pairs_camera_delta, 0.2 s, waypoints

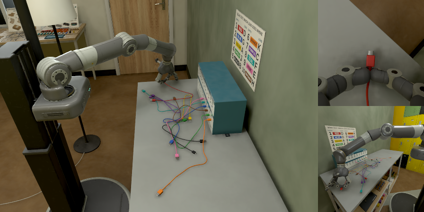R 35 -176 1821, -9 67 73, 75 -44 49, 0, tips 0 -12 159, 30 107 171, 0 8 161, -30 103 173. Base. Camera 893, -5 -83 -55

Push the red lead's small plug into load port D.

position x=+2 y=-19 z=-18 rotation rx=+3.3 ry=+4.2 rz=+5.1 grip=+1 thumb thumb_x=+0 thumb_y=+10 thumb_z=-6 index index_x=+0 index_y=-1 index_z=+1 middle middle_x=+0 middle_y=-14 middle_z=-10 ring ring_x=+0 ring_y=-5 ring_z=+2 | base forward=+0 left=+0 turn_left=+0.0
